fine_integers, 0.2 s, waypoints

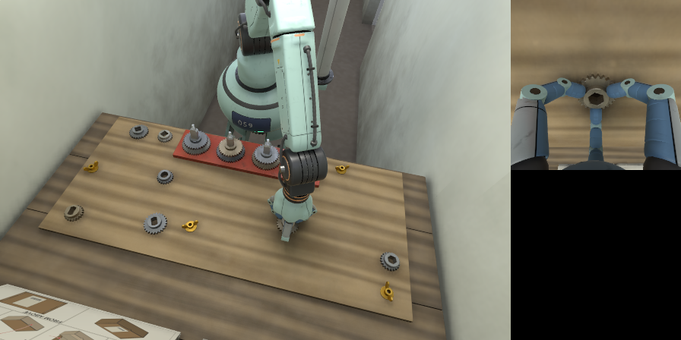R 439 200 20, 1 0 -100, 51 86 1, 32, tips 0 -24 133, 21 12 133, -20 12 133. Base. Camera 805 176 730, -58 -11 -81, -24 97 3
43895,19967,1988,8226,30264,60,3226,0,-2430,13299,2132,1236,13290,-2022,1187,13302,0,0,0

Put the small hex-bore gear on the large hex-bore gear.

43924,19964,1974,8222,30256,73,1717,0,-2263,13063,1629,937,12952,-1549,874,12971,-16,-19,0
